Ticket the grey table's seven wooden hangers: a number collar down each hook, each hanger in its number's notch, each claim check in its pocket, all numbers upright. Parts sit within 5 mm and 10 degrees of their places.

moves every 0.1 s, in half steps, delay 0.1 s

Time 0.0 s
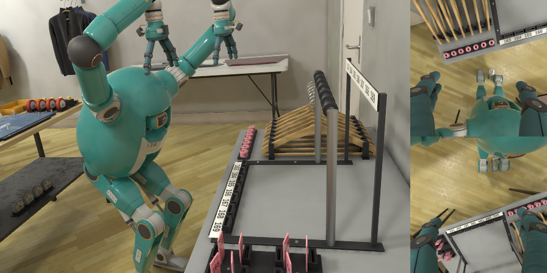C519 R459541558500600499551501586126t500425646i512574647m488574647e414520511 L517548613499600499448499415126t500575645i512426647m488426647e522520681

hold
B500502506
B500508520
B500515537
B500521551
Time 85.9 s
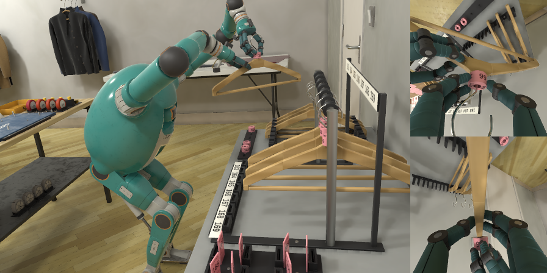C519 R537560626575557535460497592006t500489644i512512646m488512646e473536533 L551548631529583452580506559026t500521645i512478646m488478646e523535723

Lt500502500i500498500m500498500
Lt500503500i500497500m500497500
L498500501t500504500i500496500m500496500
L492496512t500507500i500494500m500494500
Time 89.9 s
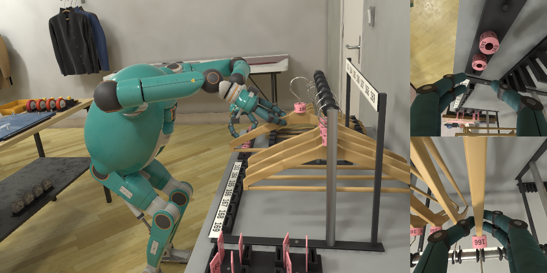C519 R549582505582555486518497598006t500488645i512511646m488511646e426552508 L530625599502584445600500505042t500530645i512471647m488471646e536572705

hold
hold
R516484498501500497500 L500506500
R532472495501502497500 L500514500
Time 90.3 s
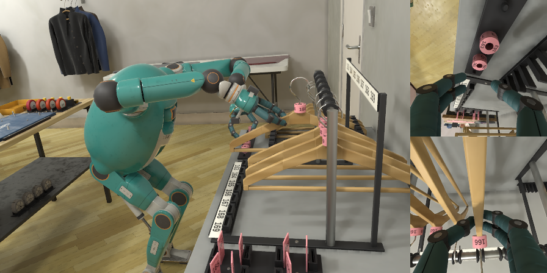C519 R551580505582555486519497598006t500488645i512511646m488511646e427552508 L530625599502584445600500505042t500530645i512471647m488471646e536572705

R540476494 L502520499
R540488492 L502520499
R537500491499500498500 L500522500
R533508492 L500524500
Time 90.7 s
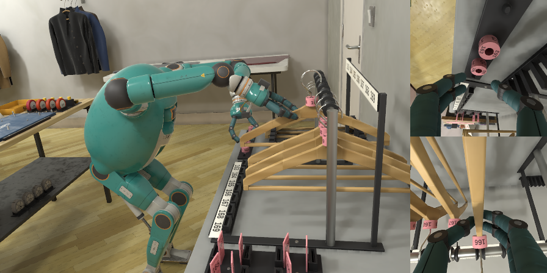C519 R559578503583555486519496598006t500488645i512511646m488511646e436552509 L530630599502584445600500505042t500530645i512471647m488471646e537575705

R528518494e525496506 L500524500
R519526495 L500522500
R514528497 L500520500
R508532497 L500516500
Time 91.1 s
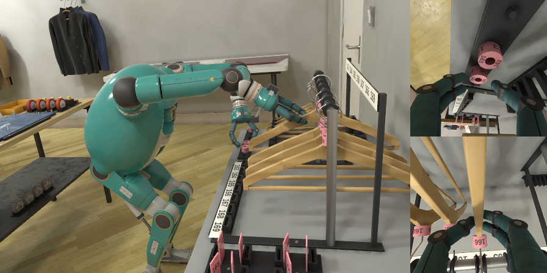C519 R564584502583554486519496598006t500488645i512511646m488511646e440552510 L530635599502584445600500505042t500530645i512471647m488471646e536578705

R504530499 L500514500
R502526499 L500510500
R500516500
L500502500
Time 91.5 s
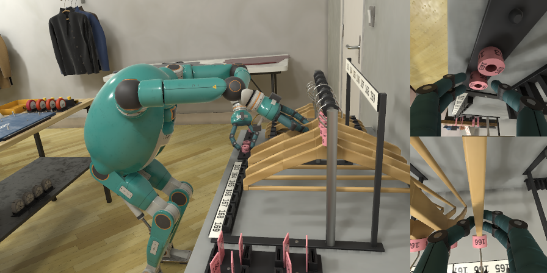C519 R565588502583554486519496598006t500488645i512511646m488511646e441553509 L530637599502584445600500505042t500530645i512471647m488471646e536579705

Le500490496
hold
hold
Rt500518492i500484493m500483492 Lt500496500i500504500m500504500
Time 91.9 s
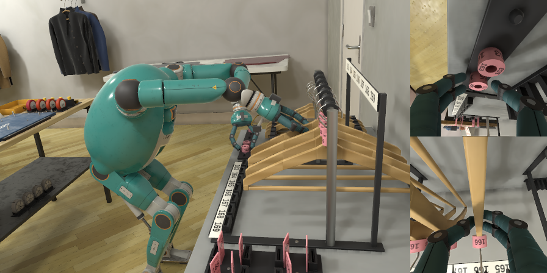C519 R565588502583554486519496598006t500488645i512511646m488511646e441553509 L530637599502584445600500505041t500530645i512472647m488471646e537578704

Rt500506498i500494498m500494498 Lt500490500i500505500m500510500
Rt500499500i500501500m500501500 Lt500495500i500505500m500506500
Rt500498500i500502500m500502500 Lt500495500i500505500m500505500
Rt500497500i500503500m500503500 Lt500497500i500505500m500504500
Rt500497500i500504500m500504500 Lt500499500i500501500m500501500
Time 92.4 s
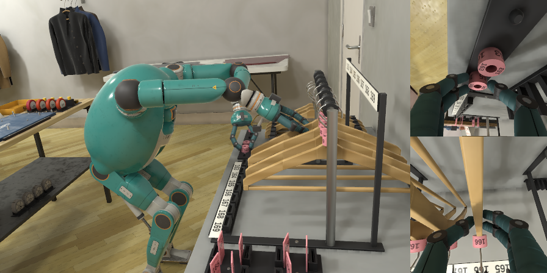C519 R565588502583554486519496598011t500485645i512514646m488514646e441553509 L530637599502584445600500505028t500523646i512478647m488478647e536578704

Lt500490497i500507498m500508498
Rt500497500i500503500m500503500 Lt500480492i500513495m500514495
Lt500478491i500515495m500517494
Rt500498500i500502500 Lt500480492i500515495
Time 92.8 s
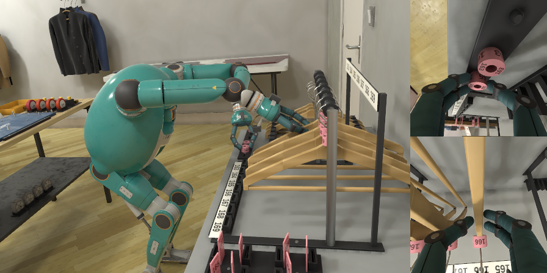C519 R565588502583554486519496598017t500482645i512517646m488517646e441553509 L530637599502584445600500505024t500520645i512479646m488479646e536578704

Rm500501500 Lt500483493i500514496m500516495
Rt500499500 Lt500484494i500513496m500515495
Lt500485494i500512496m500514495
Lm500514496
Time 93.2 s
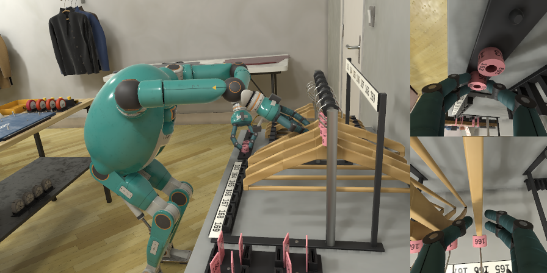C519 R565588502583554486519496598020t500481645i512518646m488518646e441553509 L530637599502584445600500505024t500520645i512479646m488479646e537578704

R498496501 Lt500486495i500511497m500513496
R486480503
R474464512 L500496500
R473460538 L500476500
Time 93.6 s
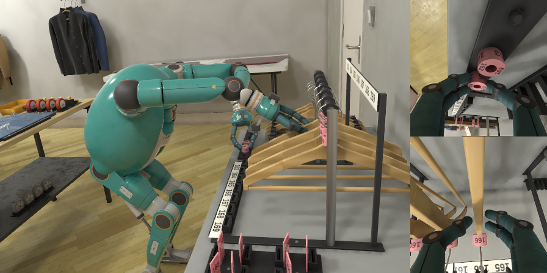C519 R562584503583554486519496598021t500481645i512518646m488518646e438552509 L530637599502584445600500505024t500520645i512479646m488479647e537578704

R482470562 L501452502
R501492585501498502500 L504436516501498504500t500487496m500512496
R518512600 L507430531502496512500i500510497
R525522608503498501500e547492512 L516442560501492521500
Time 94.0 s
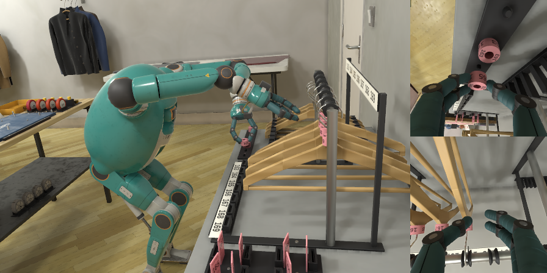C519 R560581517583555486519496598021t500481645i512518646m488518646e440551510 L531626601501584446600503506025t500521645i512479646m488479646e536571708

R527524607e555492516 L520458582500488530500t500487495
R525522608501498502500e560496518 L521468592500486534500
R524524606e566500523 L523470592500484534500t500488496i500509498m500511497
R524524604e568498528 L522468590502484533500
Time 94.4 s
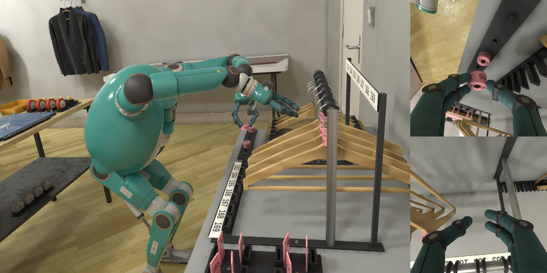C519 R566586541582556488518496598021t500481645i512518646m488518646e453550514 L535616619488583445596524515024t500521645i512479646m488479646e531569728

R524524606503498501500e573498535 L521468586502486533500i500509497
R524520606 L519466580502486535500t500489496
R524522606 L519464574501486536500i500508497m500510497
R524524604501498502500 L516464567500486534500t500490497
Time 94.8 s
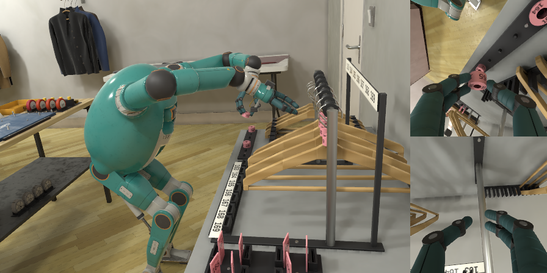C519 R571591565582556489517495598021t500481645i512518646m488518646e469551522 L539609638473578444584548526025t500521645i512479646m488479647e525567741

R524524606e573504558 L514462561502484533500
R524522606e572500567 L514458555502484533500
R524522606 L512458551502486533500
R526522605501498502500 L510456543502486533500
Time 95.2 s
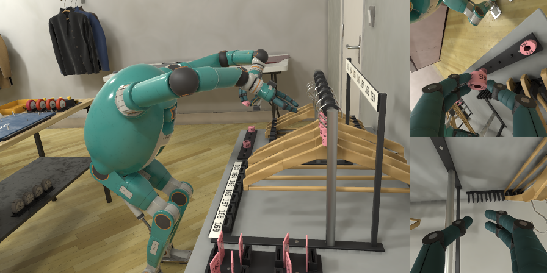C519 R576597591581557489516495599021t500481645i512518646m488518646e485552537 L542599653460569439563569536025t500521646i512479646m488479647e520565747

R524524604 L508456538502486533500
R524522606502498499500e552510583 L508454533502486533500
R525524604502498499500 L507454531502486533500
R528530592 L504452528502484533500
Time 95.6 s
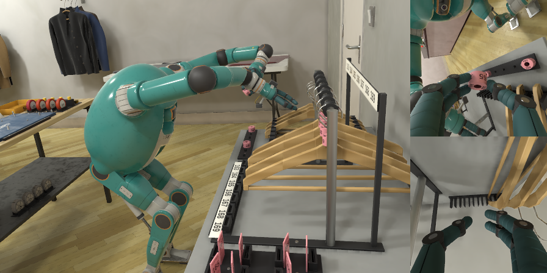C519 R582603614581558491515494599021t500481645i512518646m488518646e497555555 L543588660450557435539582543025t500521646i512479646m488479647e518564749

R531540572501498502500 L504452528502484533500
R535548538 L505452526500486534500
R537552508 L505454524499486532500
R531548493 L504458522500488530500
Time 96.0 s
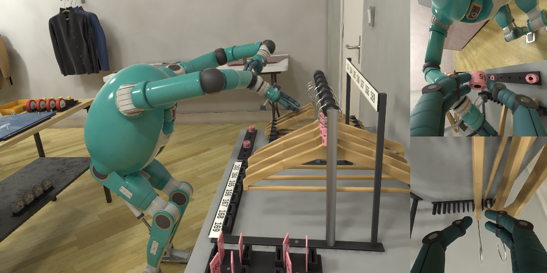C519 R588611624580559492515494599021t500481645i512518646m488518646e502563566 L544579665446546430515588546025t500521646i512479646m488479647e516563751

R523536494 L503466520501490525500
R511520496 L502480512501494515500
hold
R500500500
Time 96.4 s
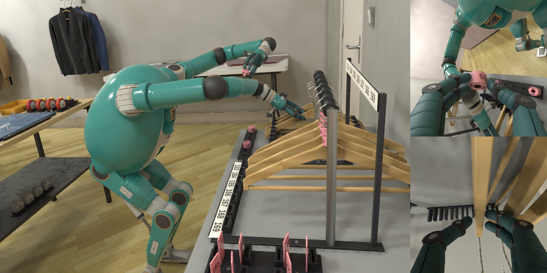C519 R592618623580559492514494599021t500481645i512518646m488518646e503567567 L545572669444538426499588547025t500521646i512479646m488479647e516562752

hold
hold
hold
R500498500496504500500t500505500i500496500m500495500 L500494500498498507500
R501498502494510500500 L502488499497498516500
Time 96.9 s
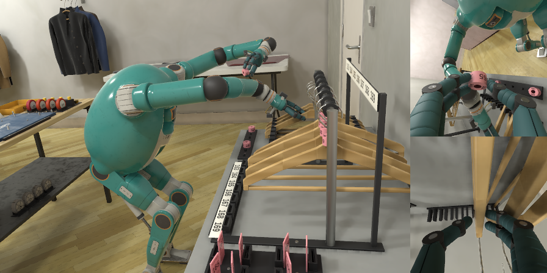C519 R592618623580559490516495599019t500481645i512518646m488517646e503567568 L545572669444537426497589546025t500521646i512479646m488479647e516562752

R501498504494510502500t500505500i500496500e504488528 L502484499497498520500
R501498502494508502500t500505500i500496500m500495500 L501482497496498523500
Rt500505500i500496500m500495500 L501480497494498525500
R500502500t500501500i500496500m500499500 L501482497494496525500
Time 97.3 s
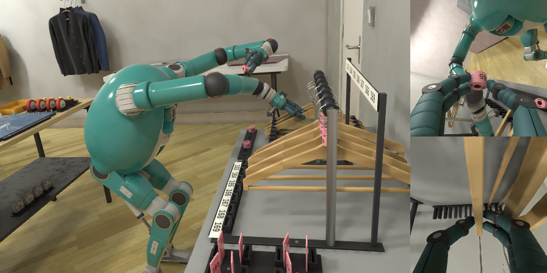C519 R592617623579559484521499598009t500487646i512514646m488513647e504565573 L545568668439524424481588543025t500521646i512479646m488479647e517563751

Rt500505498i500497499m500496498 L501480497494496525500
R500500500t500516492i500490495m500488494 L501478497495498527500
R498490501t500525486i500483492m500481491 L503480497495498527500
R494474500499500498500t500528484i500480491m500479490 L501480497494496525500
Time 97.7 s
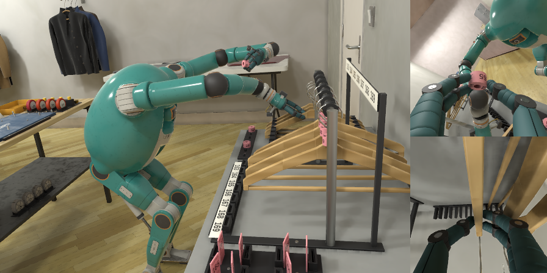C519 R592616623579559484521499598006t500489645i512512646m488512646e504565573 L545562668438507422460583539025t500521646i512479646m488479647e517565751

R490448502501500497500m500479490 L500480496494496525500
R484428502501498497500t500526485 L502480493495498527500t500489496i500507498
R479412501502498495500i500480491 L504482492495498527500
R471402502502498495500 L503484490494496525500
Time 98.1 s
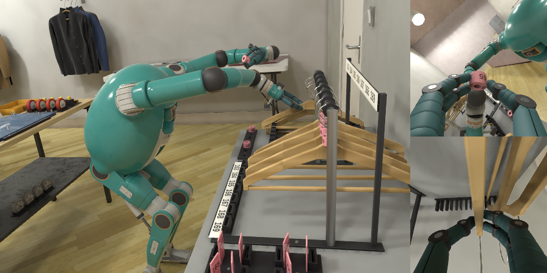C519 R589602624581557485520497598006t500489645i512512646m488512646e502557569 L546558666440493420445576535025t500521645i512479646m488479647e517566751

R456402503500498496500e478438476 L504482488494496525500
R441410503500496494500e474438471 L504482488495498527500e499500498
R432418500498496494500 L505486485495498527500
R427422499499496496500 L506484483494496525500
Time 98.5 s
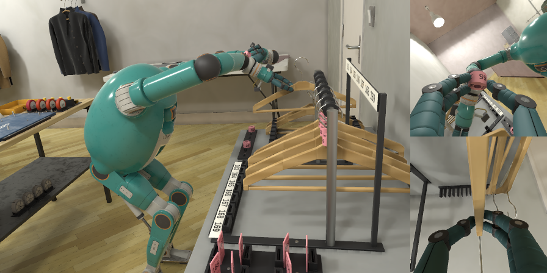C519 R577582624583554487517497599006t500489645i512512646m488512646e497545563 L547554663445478420430565531025t500521645i512479646m488479647e517567751

R423422501500494496500 L506486481497496527500
R422424501501492497500 L507486478497498527500
R419430500499486498500e458454462 L510488475497498527500
R417438501497478499500e453460453 L511490472497496527500
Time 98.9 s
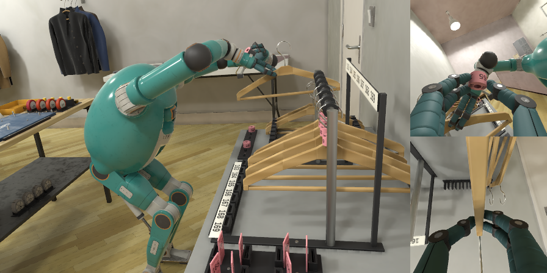C519 R560566624585552494509497599006t500489645i512512646m488512646e489535555 L549551659452465419418550527025t500521645i512479646m488479647e518569751

R423454501498470501500e454476445 L509488471497496527500
R437474502500466504500 L510488471494496525500
R449490502500464504500 L510490471495498527500
R460500502500464504500 L510490471497498527500
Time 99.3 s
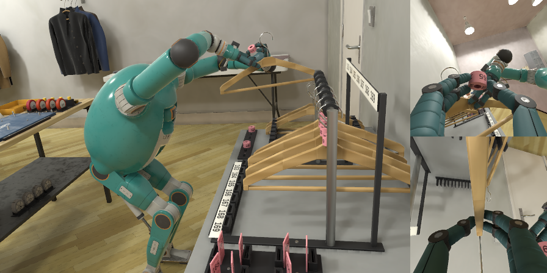C519 R545559625584553514485498599006t500489645i512512646m488512646e480532543 L551548652462454420409533524025t500521645i512479646m488479647e519571749

R465504502501466504500 L512490470496496525500
R469504503501470504500 L512494468496496523500
R477502502500476504500 L512498464495496521500
R485502501499484503500 L512498464494496517500
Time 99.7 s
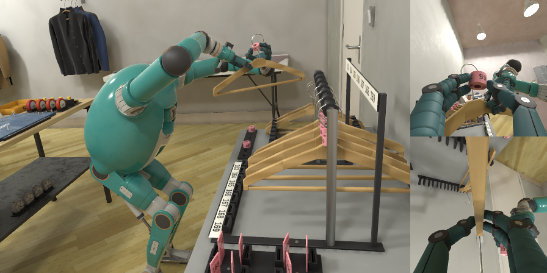C519 R538560626577555532463497593006t500489645i512512646m488512646e474536534 L554547645473446420404517521025t500521645i512479646m488479647e521573747

R494500500500492500500 L512498464495496515500
L511500466495496515500
L509502471495498510500
L508502480496498508500
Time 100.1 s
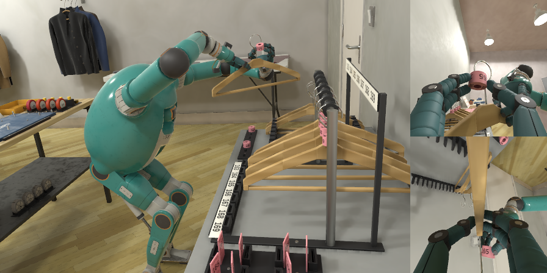C519 R537560626575556535460497591006t500489645i512512646m488512646e473537533 L557546637481440423402508518025t500521645i512479646m488479647e524577743

L505500490m500511496
hold
hold
L498496494502500499500
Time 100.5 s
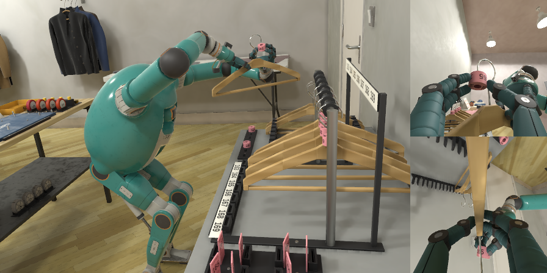C519 R537560626575556535460497592006t500489645i512512646m488512646e473537533 L558546636482439423402507517025t500521645i512479646m488479646e524578742

L498490488t500488495
L498486490500498500500
L499482496496498501500i500508498e500492500
L496478495485498506500t500486495i500509498m500512496
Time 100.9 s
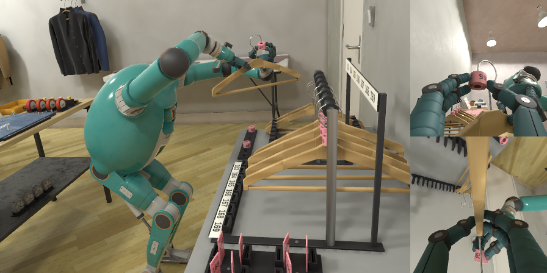C519 R537560626575556535460497592006t500489645i512512646m488512646e473537533 L557544635483439423402506516025t500521645i512479646m488479646e525577741

L495476491476496505500t500485494i500510497m500514495
L500474494481498484500i500511497
L503472497494502460500t500485495
L503474497505504445500
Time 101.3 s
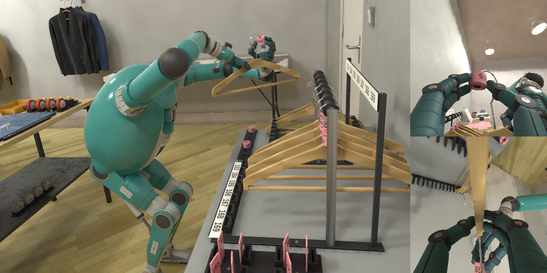C519 R537560626575556535460497592006t500489645i512512646m488512646e473537533 L557538633475432431403521515024t500521645i512479646m488479646e528578735

L501480497513504442500
L500482500517504442500
L499484498517504442500
L497482499519502442500t500486495i500509497m500513496
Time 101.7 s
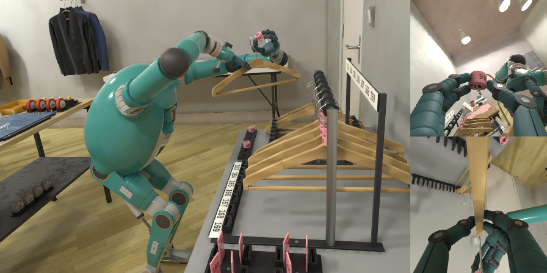C519 R537560626575556535460497592006t500489645i512512646m488512646e473537533 L556534633446462425425562524024t500521645i512479646m488480646e532568726

R499500498 L495482498522502443500
L493482498523500442500m500512496
L490484495523500442500t500487495
L490484495522500445500
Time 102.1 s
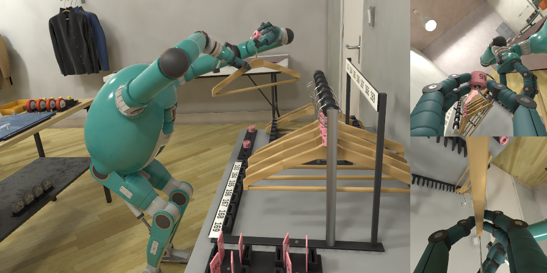C519 R537560625575556535460497592006t500489645i512512646m488512646e473537533 L555531632437497422453581535024t500521645i512479646m488479646e532554718

L488486496522500445500e487430471
L487488494522500443500e482430475
L485488495522500443500e480434480
L485492493522500443500
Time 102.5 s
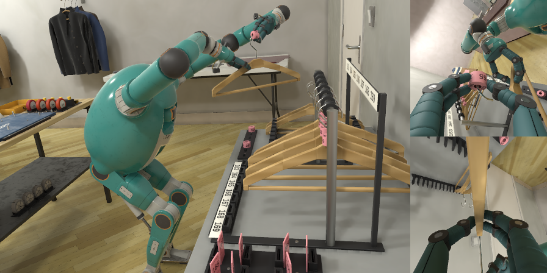C519 R537560625575556535460497592006t500489645i512512646m488512646e473537533 L552529631446541426494586551024t500521645i512479646m488479646e528540712

L485494495522500443500
L483496495519502442500
L483496494516504441500
Rt500525486i500480490m500478490 L483500494516504441500
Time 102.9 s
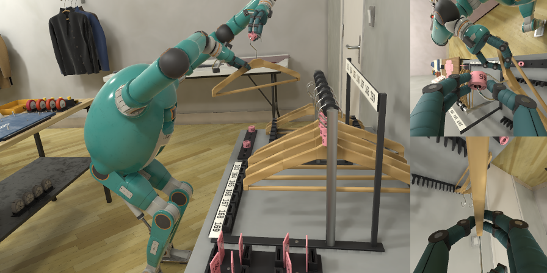C519 R537560626575556535460497592006t500489645i512512646m488512646e473537533 L549529630470570435531572563024t500521645i512479646m488479646e522529712

L483502494516506441500
L483504495517508442500e481480513
L485506495517508442500e493492509
L487508494517506442500e498498505
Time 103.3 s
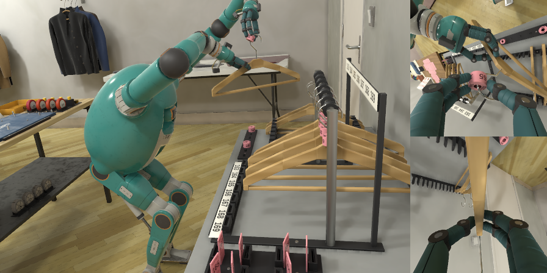C519 R537560625575556535460497592006t500489645i512512646m488512646e473537533 L546530629502584446561542567024t500521645i512479646m488479646e519524715

L488510496520506444500e497498503
L488510496520508444500e500500500
L488510496520510444500e499498498
L490514497522508445500e500500496
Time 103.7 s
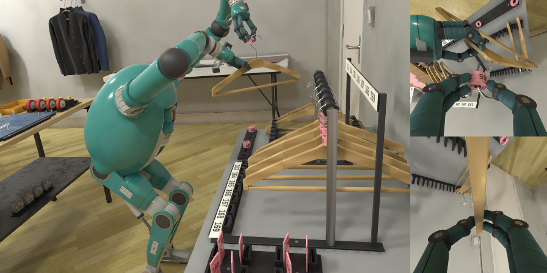C519 R537560625575556535460497592006t500489645i512512646m488512646e473537533 L544532628531584456574507567024t500521645i512479646m488479646e518524715

L492514496522508445500e499498496
L495516498524508444500
L497516499523508447500
L501518502521510458500
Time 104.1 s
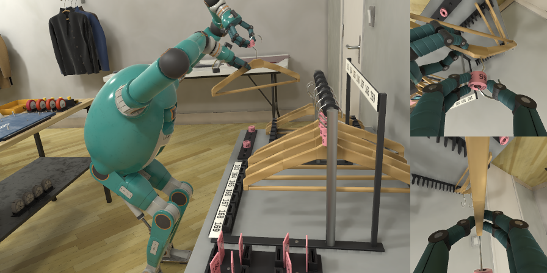C519 R537560625575556535460497592006t500489645i512512646m488512646e473537533 L544536628565569468571461559024t500521645i512479646m488479646e517523715

L508522504519512470500
L515524505512510485500
L518524508504504499500
L518520508494498517500
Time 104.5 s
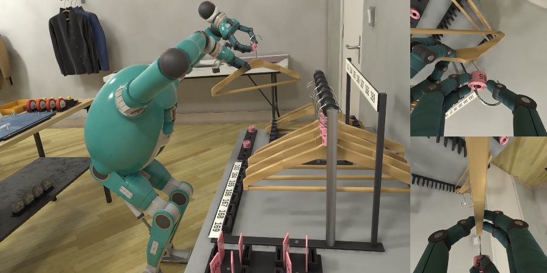C519 R537560625575556535460497592006t500489645i512512646m488512646e473537533 L547540629570565469569450552024t500521645i512479646m488479646e518525717

L517514506486496533500
L515510505481496546500
L510510505478496551500
L510514505479496548500
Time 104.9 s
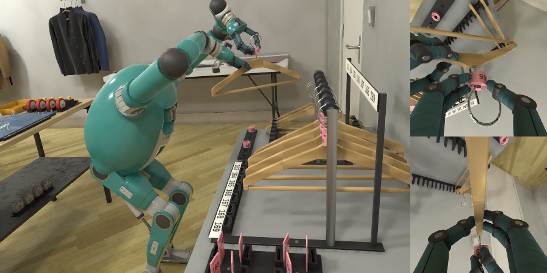C519 R537560625575556535460497592006t500489645i512512646m488512646e473537533 L550544630545580460579486559024t500521645i512479646m488479646e521530720

L508516504483498540500
L503516501490500525500
L498516501
L498510501
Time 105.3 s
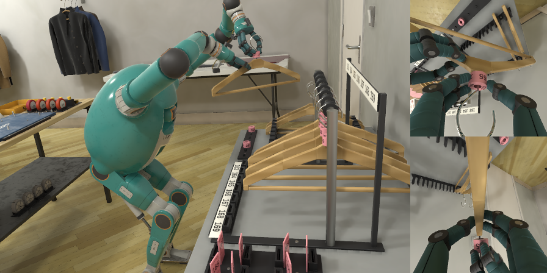C519 R537560625575556535460497592006t500489645i512512646m488512646e473537533 L550547631532583455580502560024t500521645i512479646m488479646e523534722

hold
hold
L502502499t500493498i500505499m500506498
L504504499t500499500i500501500m500501500
Lt500501500i500498500m500498500
